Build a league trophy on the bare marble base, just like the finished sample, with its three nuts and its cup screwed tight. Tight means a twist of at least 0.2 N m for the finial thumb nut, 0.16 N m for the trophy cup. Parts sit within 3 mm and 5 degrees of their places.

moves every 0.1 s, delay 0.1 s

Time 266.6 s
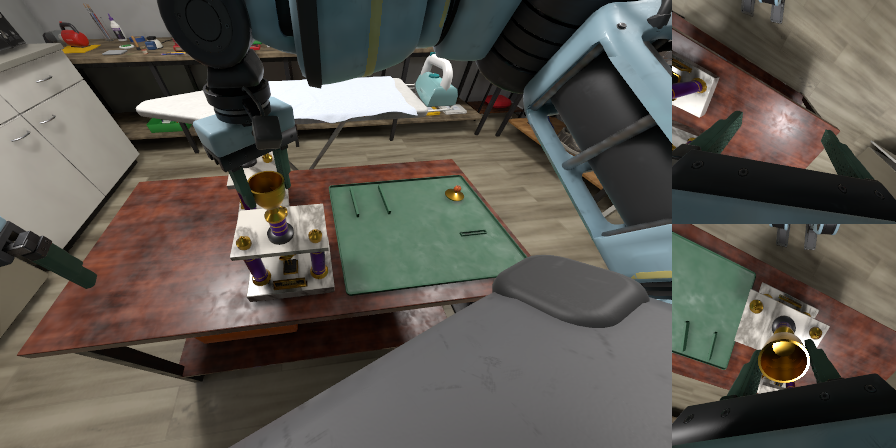C550 R473560320500600500417500445056e550504320 L403568278500600500410500456110e370531211 E474549

R501500500500554500500
R500500500500554500500e500487493
R500500500500554501500
R500500500500553501500e500486492
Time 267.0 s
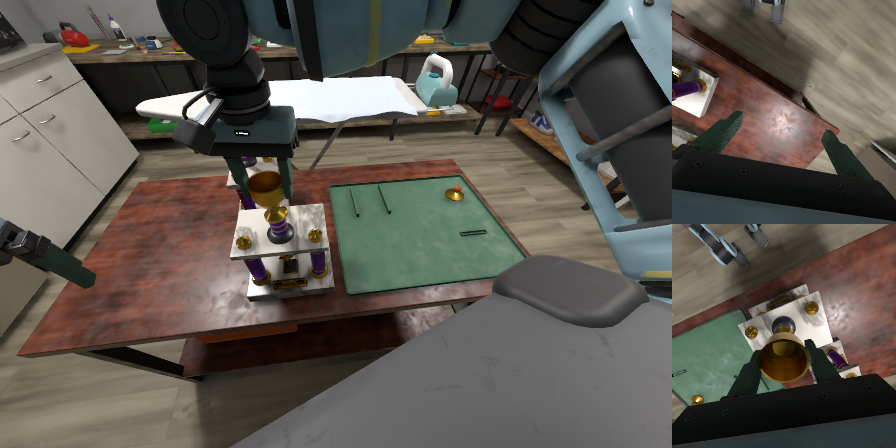C550 R473560319500600499403500523056e549498317 L403568278500600500410500456110e370531211 E474549

R500500500500553501500
R500500500500554500500e498486491
R500500501500550500500
R500499501500531500500
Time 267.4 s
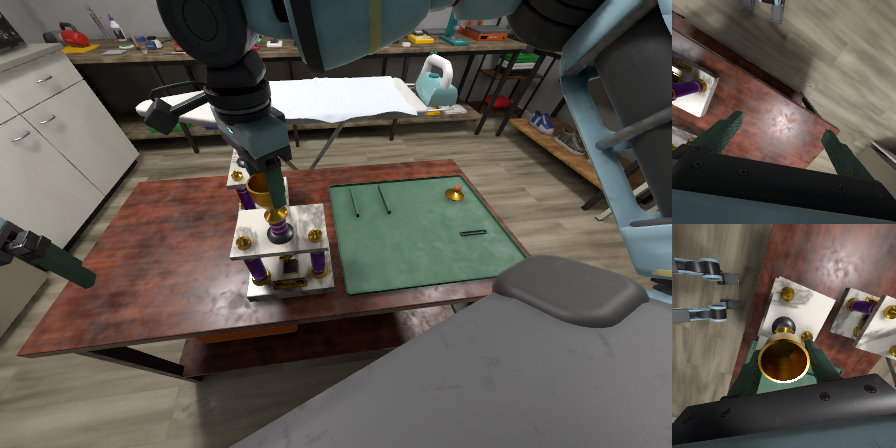C550 R473560319500600499450501586056e548492313 L403568278500600500410500456110e370531211 E474549

R500499501500511500500
hold
hold
R500499501501477500510
